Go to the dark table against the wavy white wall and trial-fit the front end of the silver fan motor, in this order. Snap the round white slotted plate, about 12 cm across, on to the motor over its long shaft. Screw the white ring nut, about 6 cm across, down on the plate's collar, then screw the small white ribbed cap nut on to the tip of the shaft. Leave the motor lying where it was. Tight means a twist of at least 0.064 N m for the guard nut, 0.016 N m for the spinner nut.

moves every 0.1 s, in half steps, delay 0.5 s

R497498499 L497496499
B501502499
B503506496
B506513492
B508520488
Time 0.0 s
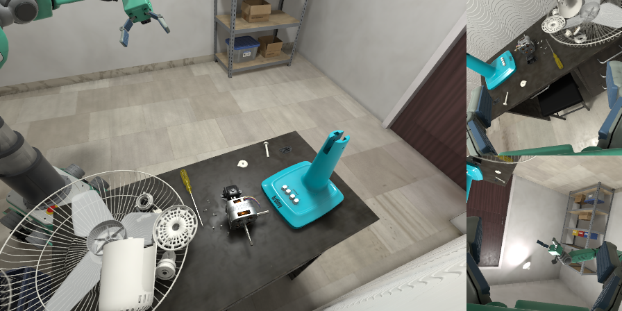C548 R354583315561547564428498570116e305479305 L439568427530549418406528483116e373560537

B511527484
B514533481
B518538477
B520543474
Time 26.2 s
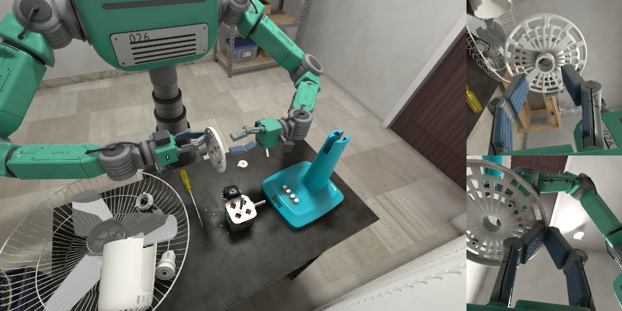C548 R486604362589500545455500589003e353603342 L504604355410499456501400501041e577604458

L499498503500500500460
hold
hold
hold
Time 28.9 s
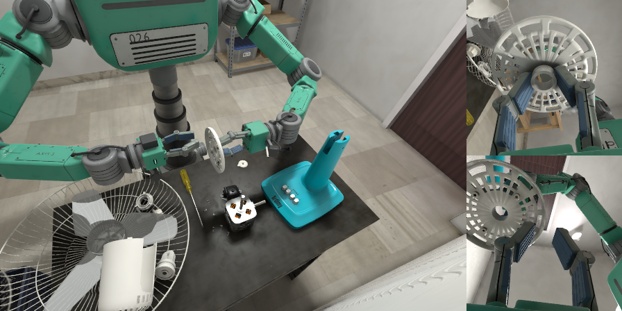C548 R475604357588504548452503588024e344600343 L498604351410500456500400500026e576604455

R467510486471478515500 L515500482514502463500
R468510488471478513503 L513502483514502463500
R467510486471478513500 L513502483513504461500
R467510486469476515503 L513504483513504461500
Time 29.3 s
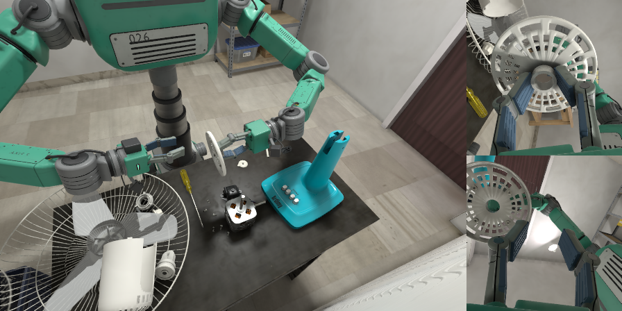C548 R467607352579521558439515578039e341591340 L499604348411520459481402493026e580591449

R469512486469478515500 L515504482514502463500
R470516488471478515503 L515506482514502463500
R470520488471478515500 L515508482513502461500
R469520486471478513504 L513510483512504462500
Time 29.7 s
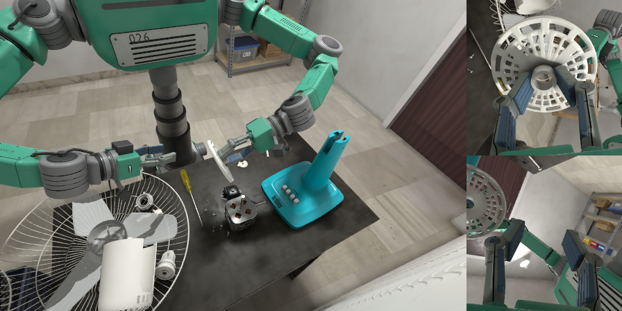C548 R460609349566541563426523563047e342585338 L502605344420548464455412484026e581574441

R471524485471478513500 L513510484512504464500
R473528484471478513503 L515512484514502463500
R474532486469478515500 L515514484514502463500
R473536484469478515500 L515516482512504464500
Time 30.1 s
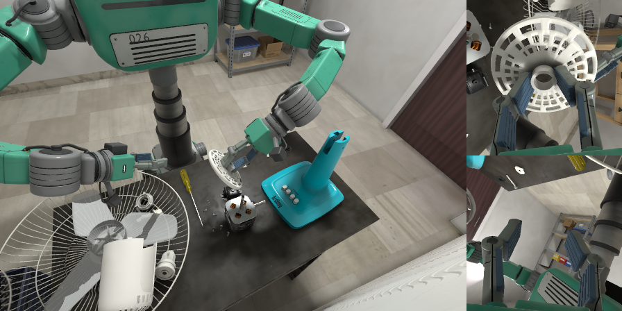C548 R453613345551560561415527544053e344580335 L505607339435571472433429476026e576560431

R476540485471478515500 L515516484512504462500
R477544485471478513500 L515516484512502462500
R475546484469478514500e516506496 L515516482514502463500
R475546484469478515503 L515516482514504463500
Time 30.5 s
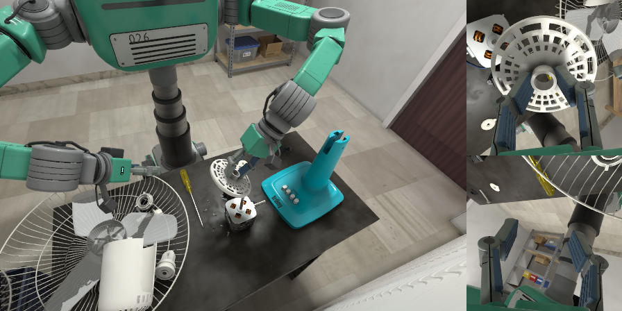C548 R447620341536577554407526524060e346576334 L508611335456588482417452472026e568551422

R477544483471478515503 L513516484512504464500
R483534487476482511503 L511512490509502471500
R490514495487492505503 L507504495505500483500
R499500503496498501503 L503498501
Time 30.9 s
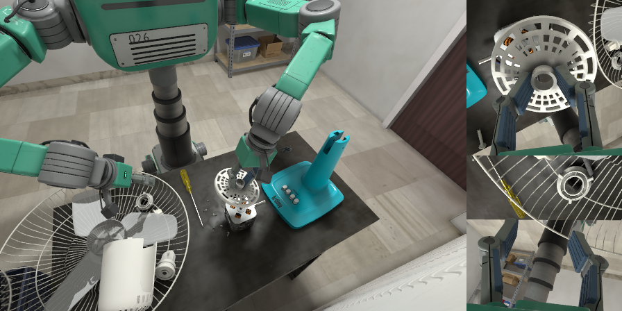C548 R442630337520589540402520503060e348576333 L512615331481598492407479470026e555546412

R501496504500500500503
hold
R501496502
hold
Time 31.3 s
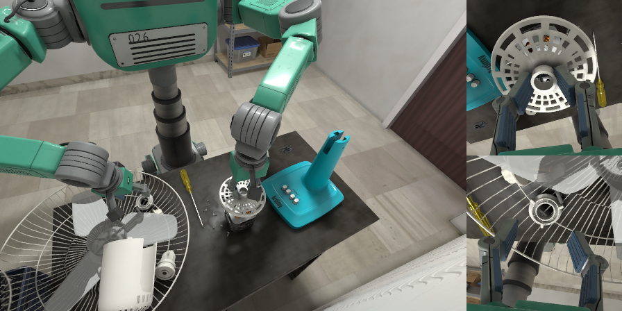C548 R438637334509596527401513489060e350576332 L514618328500600500404500471026e544545406

hold
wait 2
R501496504 L504498505
hold
hold
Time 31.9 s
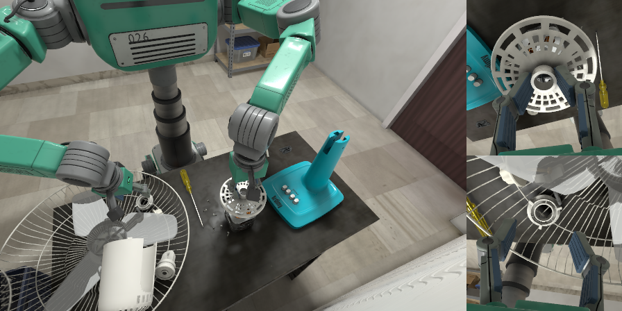C548 R438637334509596527401513489063e350576332 L514618328501600500404501471026e544545406

R501496502
hold
R501498502 L501500504
R502508506498500501500 L502512506496500501500
R503520509 L501526508494500502500
R504526511497500499500 L501540508
R503526509497500499500 L500546506496500499500
R503526509496500499500 L499554503
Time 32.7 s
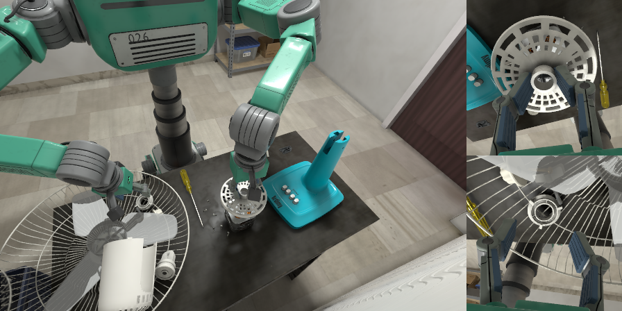C548 R438637334509596527401513489063e350576332 L514618328501600500404501471026e544545406

R503524509 L499556503
R503522509 L501548502
R503520508 L501536504
R503516508 L501524504
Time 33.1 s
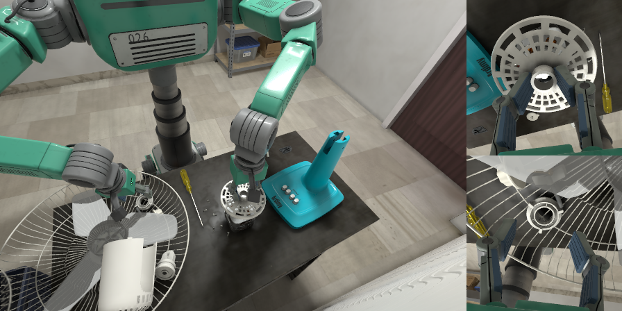C548 R439642335510596526401513489063e350578333 L514625329500600498404499471026e546548406

R502512506497502499500 L501520504
R501510504 L501528504
R503510503500500500500 L501536504
R505510502 L501544502
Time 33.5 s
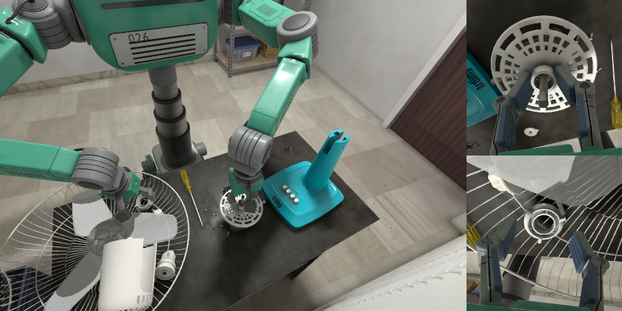C548 R439647337510596524401513489063e351580333 L514636329500600497404499471026e545554405

R504510501 L501552502503502501500
R502508499e501510502 L501554502
R503500497 L503502497500500500500
L503504497
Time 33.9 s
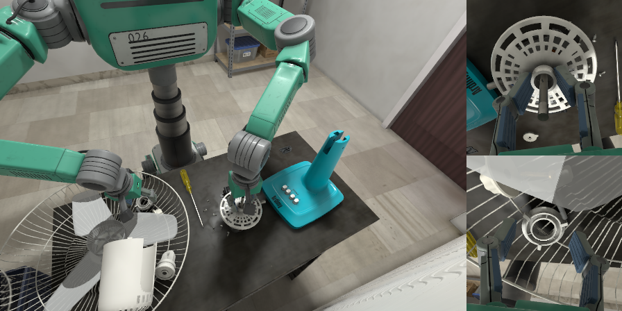C548 R439650338511597523401513489063e352581333 L514638329501600496404499471026e545555405

hold
L501504502
hold
hold
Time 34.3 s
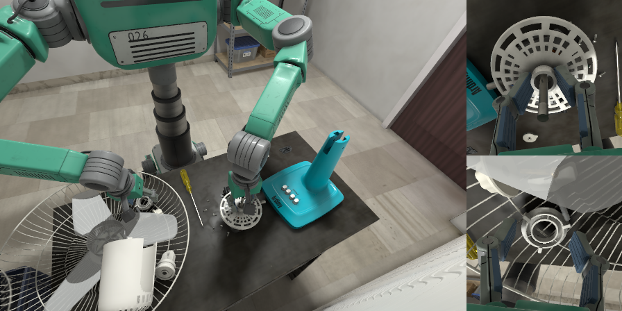C548 R439652339510597524402513489063e352583333 L514638329501600496405500470026e544556405

L501500502
L501500504
R501498502 L501498504
R499500503 L501494504
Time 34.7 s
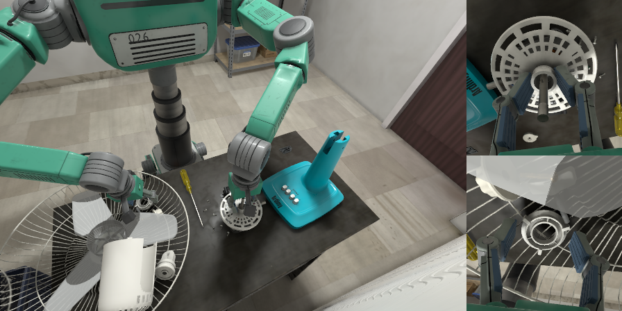C548 R440652338510597524401513489063e352582333 L514638328501600496405500470026e544556405

R499502503 L501490504
hold
hold
hold
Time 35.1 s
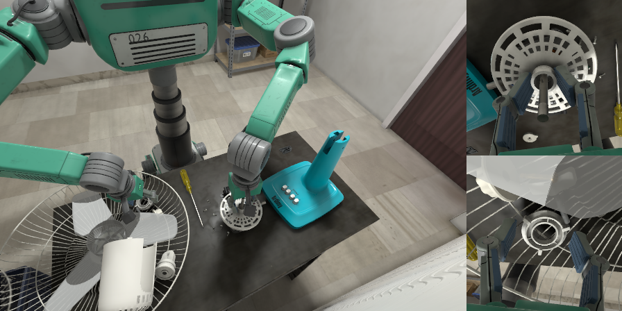C548 R440652338510597524401513489063e352582333 L514638328501600496405500470026e544555405

R501498504500500500460 L501490502500500500500
R501498502500500500460
R501496502500500500460
hold
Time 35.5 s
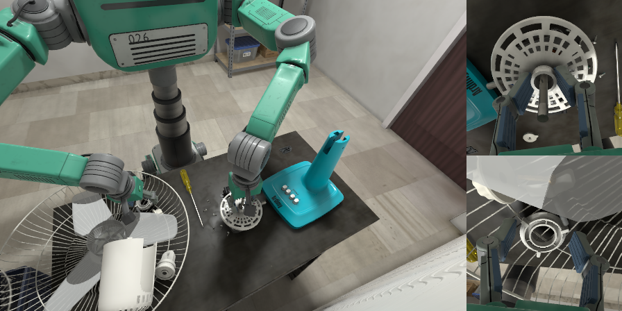C548 R439653338510597524401513489063e352582333 L514638328501600496405500470026e545555405

hold
R499498504500500500460
R499498504500500500490
R499498504500500500490
R499498504498500501490
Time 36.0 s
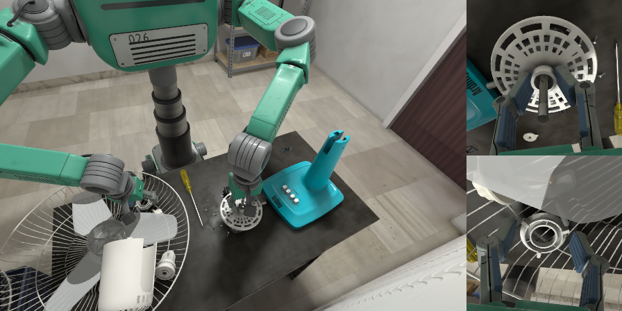C548 R440653338510596524401513489057e352582333 L514638328501600497405500470026e545555405

hold
R499498504500500500500
hold
hold
R501498502
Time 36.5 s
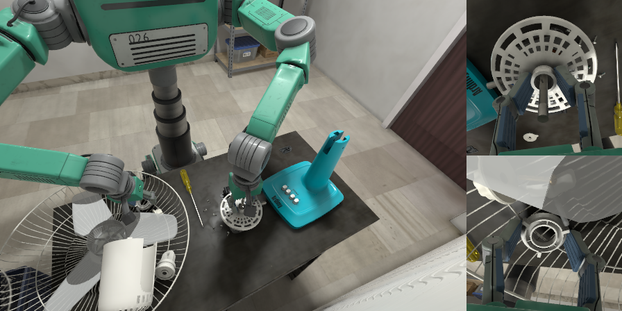C548 R440653338510596524401513489052e352582333 L514638328501600497405500470026e545555405

hold
hold
R501498502497500499510
R501498502497500499508
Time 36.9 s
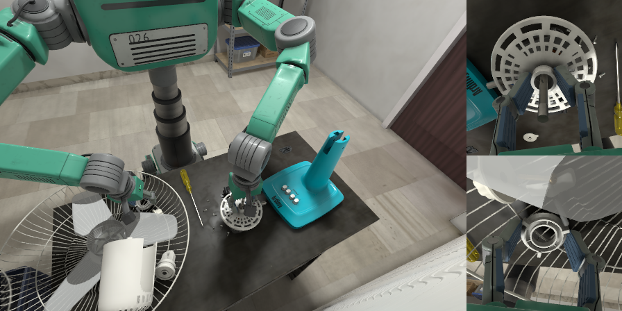C548 R440653338510596525401513489052e352582333 L514638328501600497405500470026e545555405

hold
R501498502500500500500
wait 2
R499494504497502499500
R499494509496504499500
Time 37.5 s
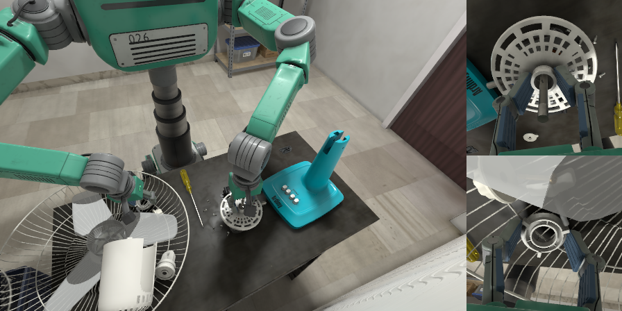C548 R440653338510597524401513489059e352582333 L514638328501600497405500470026e544555405

R500494511496504499460
R501494508497502499460
R499496504497502499460
R499496503
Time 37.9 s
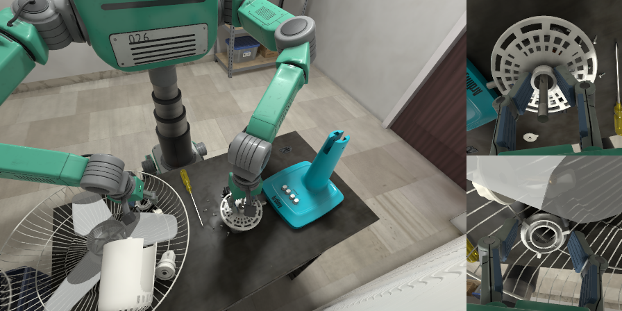C548 R440653338511597524401513489060e351582333 L514638328501600497405500470026e544555405

R499496503500500500460
R499500504501500502460
R501498504500500500490
R501498504500500500490
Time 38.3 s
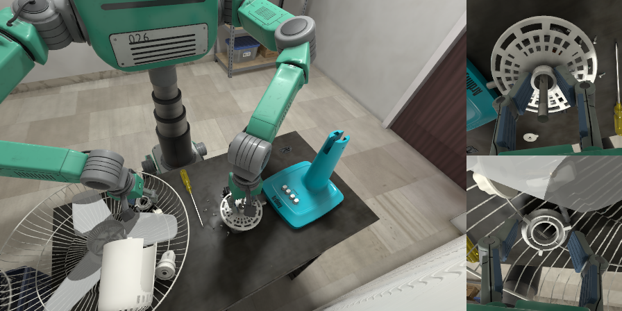C548 R439652339512597521401514491057e350582334 L514638328501600497405500470026e545555405

R501498504500500500490
hold
hold
hold
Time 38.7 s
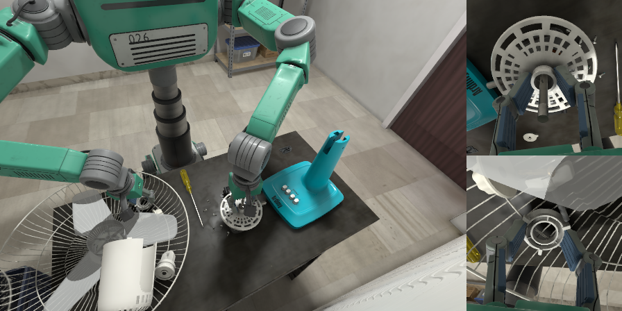C548 R439652339512597521401514492043e350582334 L514638328501600497405500470026e545555405

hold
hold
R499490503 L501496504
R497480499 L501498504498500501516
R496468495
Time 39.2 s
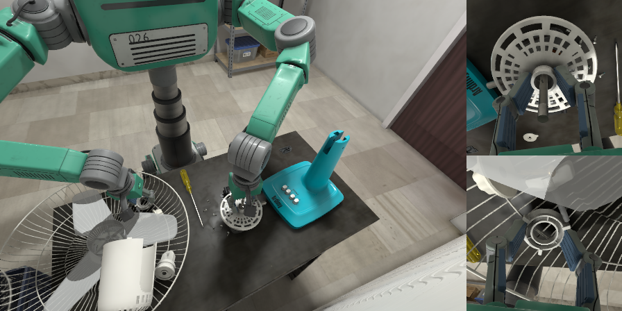C548 R439652339512597521401514492043e351582334 L514638328501600497405500470026e544555405

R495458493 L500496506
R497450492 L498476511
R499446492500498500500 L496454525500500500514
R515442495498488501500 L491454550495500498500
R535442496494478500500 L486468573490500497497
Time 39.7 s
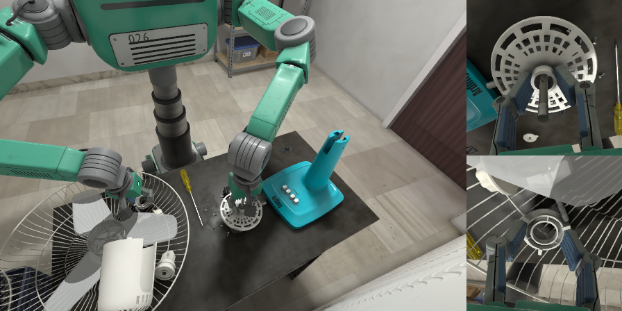C548 R439649338512597521401514492043e350580333 L514638328500600496405499470026e545555405

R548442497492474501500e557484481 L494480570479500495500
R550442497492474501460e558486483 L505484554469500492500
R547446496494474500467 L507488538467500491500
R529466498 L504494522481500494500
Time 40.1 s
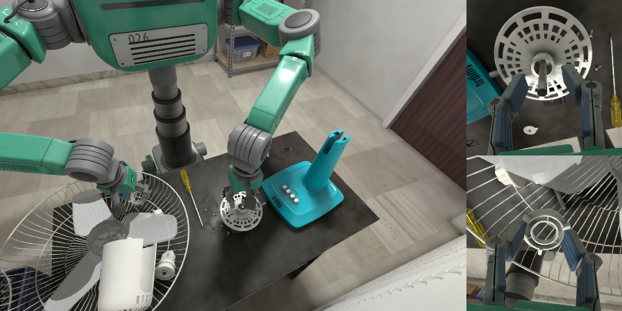C548 R439639336511597521402514488044e350575332 L513631333501600495405500470043e549549408

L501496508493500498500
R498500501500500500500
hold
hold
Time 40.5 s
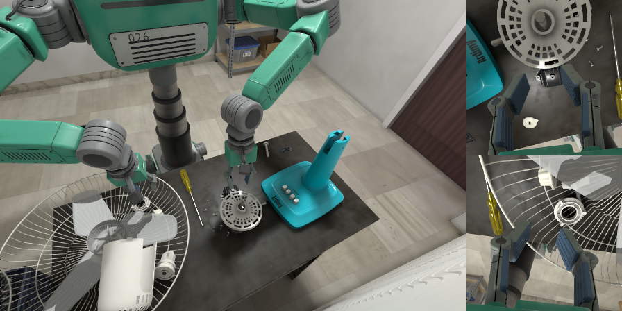C548 R449627335507598518406513469033e361571329 L513628345507597475405500470040e558537416

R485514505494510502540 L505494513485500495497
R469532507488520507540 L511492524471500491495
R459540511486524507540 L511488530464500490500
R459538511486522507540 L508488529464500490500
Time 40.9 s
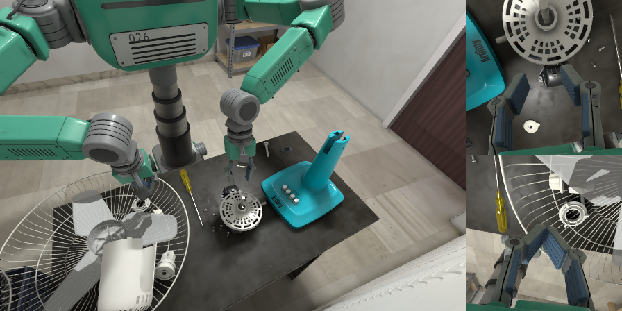C548 R450626335507598518407512467000e362571328 L513628345508596472405500470040e558536417

R460540508486522507540 L510490528464500490500
R462538507485522505540 L511490526464502490500
R477522506491514503523 L515490524465502491500
L515490524463504492496
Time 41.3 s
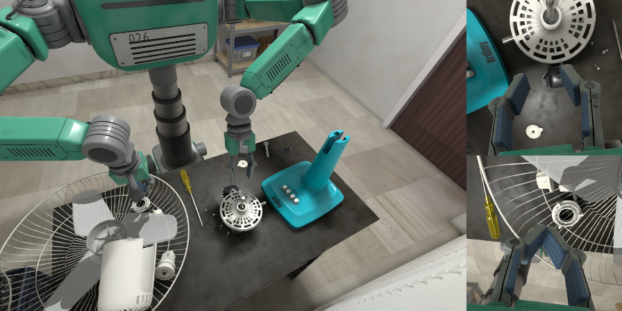C548 R445632336505599510403508477000e358572329 L514627349513589457405500470035e561533420

L521490522463506492500
L525490521464508494494
L530490517464512494500
L533492516466514495495
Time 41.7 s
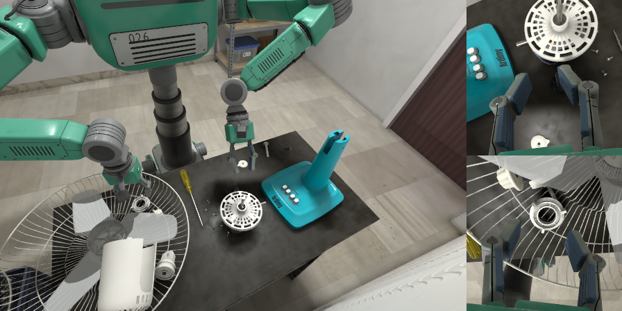C548 R438640337503600501400503490062e353573331 L516625354519575436404500471035e566536424

L539492513467516497500
L542490510467520497500
L544492510469522496500
L545492507470522498497
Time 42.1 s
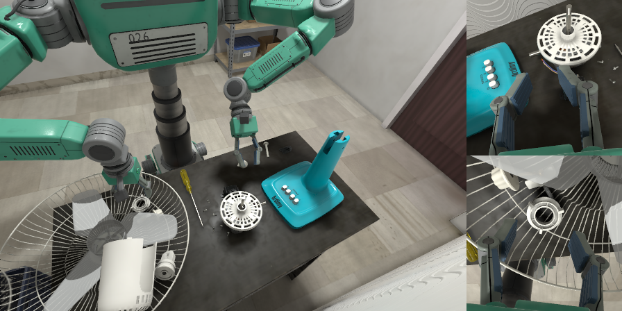C548 R438640337502600501400502490062e353573331 L521624358518554418403498477029e574543430

L545492507470522498500
L546492509470524498500
L546492509470524498500
L543492508471522498500
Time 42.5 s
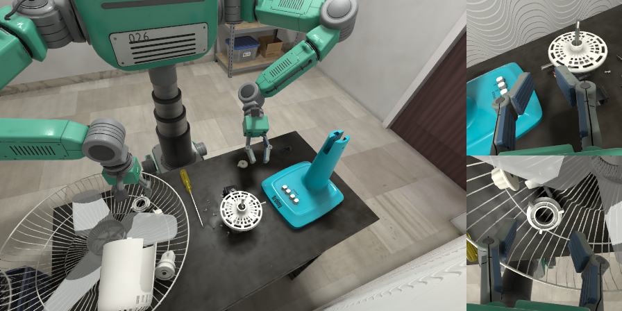C548 R438640337502600501400502490062e353573331 L530623360508534406400497491028e583551443

L525494506482514498500
hold
hold
hold
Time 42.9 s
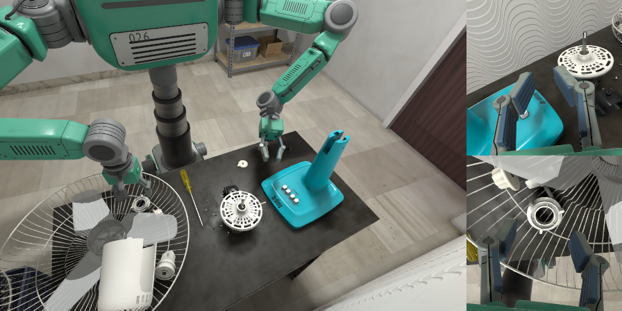C548 R438640337502600501400502490062e353573331 L540622362492513401400498508025e590558458

hold
hold
R496498499 L496496499
hold
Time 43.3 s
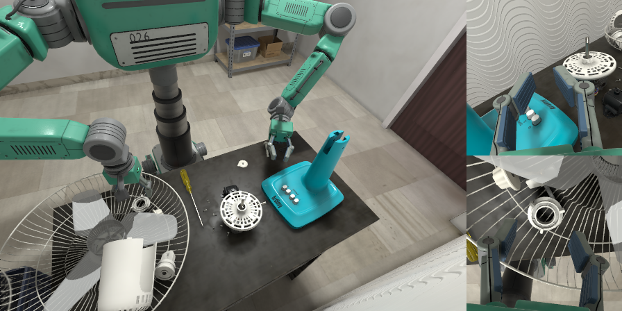C548 R438640337502600501400502490062e353573331 L543622363486506401401500514025e591560462

L496496499
hold
hold
R501516502500502500500e507516502
R501534502e510524503
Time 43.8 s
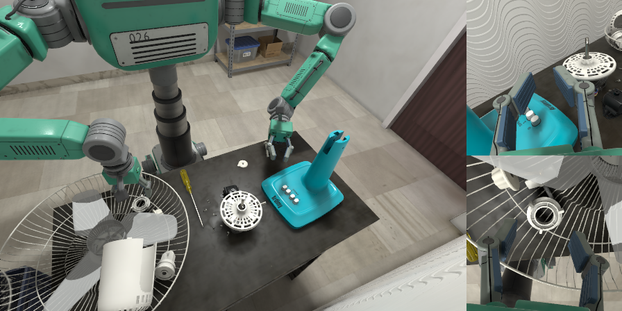C548 R437640336502600501400502490062e353573331 L543621362486506401401500514025e591560462

R499540504499502503500e513524502
R501534502
R501526502
R501520502
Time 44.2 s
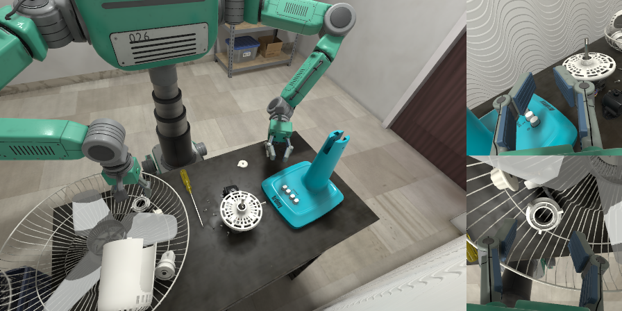C548 R438641336502600501400502491062e353574331 L542621362486506401401500514025e591560462

R499516503
R499516503
R498508501
hold
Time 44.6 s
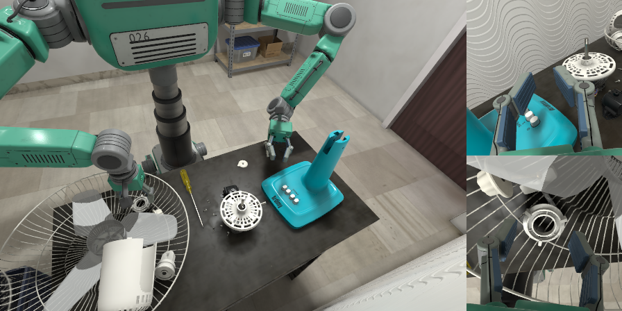C548 R438649337501600500400501492062e354578332 L543621362486506401401500514025e591560462

hold
R498496501500500500460
R498498501500500500460
R498498501500500500460
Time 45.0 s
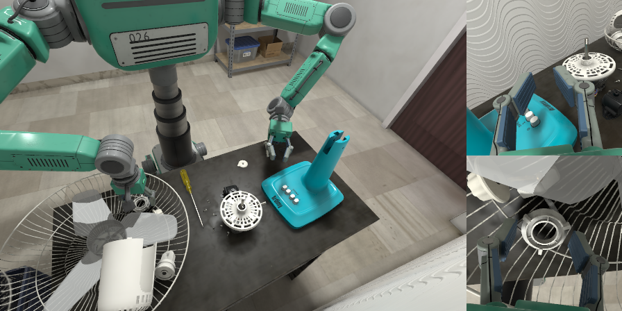C548 R438652337501600500400501492062e355580332 L543621362486506401401500514025e591560462

hold
R499496503500500500460
R499500503500500500490
R499500503500500500490
R499500503500500500490
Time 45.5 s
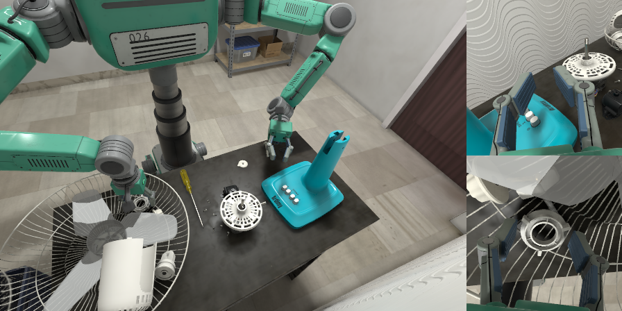C548 R438652337501600500400501492053e355580332 L543621362486506401401500514025e591560462

hold
hold
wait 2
R499492503
R499480503
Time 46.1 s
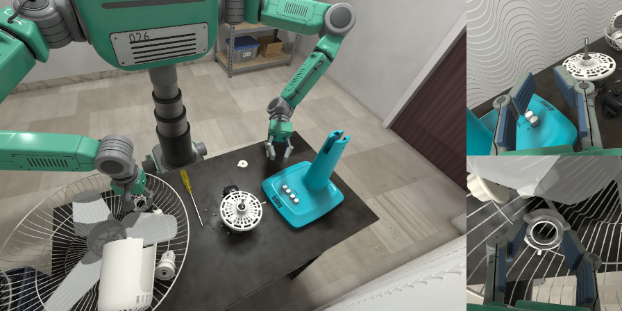C548 R438652337501600500400501492042e355579332 L543621362486506401401500514025e591560462

R498462501
R500448500
R511434500500492500500e508478493 L499496503
R526424497500484500500e524476489
R546420492500474500500e545468484
R560420489500466500500e562466482
R569426490500462500500e575470483
